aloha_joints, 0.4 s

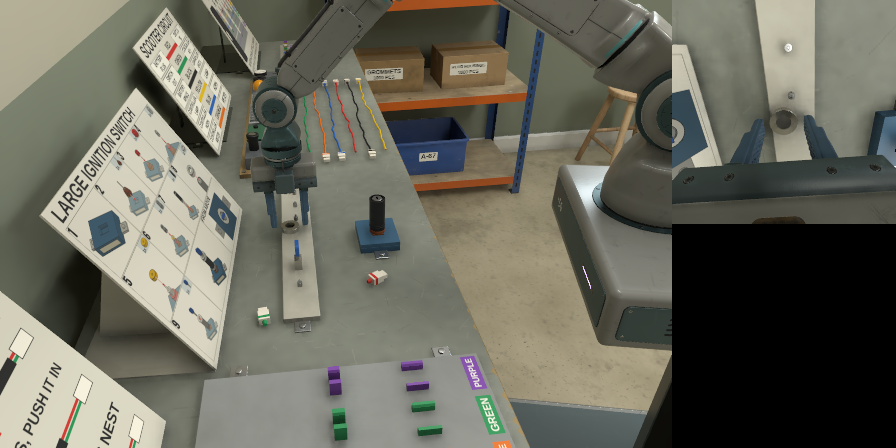R joints 18 54 18 86 -21 44 -96, 638 -63 34, -1 0 -100, -97 -25 1, 46. Torso joints 563. Base. Camera 404 759 567, 15 -83 -54, -99 -15 -4
[0.311, 0.942, 0.312, 1.504, -0.370, 0.764, -1.668, 0.42, 0.563, 0.000, 0.000, 0.000]

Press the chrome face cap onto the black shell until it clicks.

[0.308, 0.959, 0.306, 1.503, -0.376, 0.745, -1.664, 0.42, 0.563, 0.000, 0.000, 0.000]
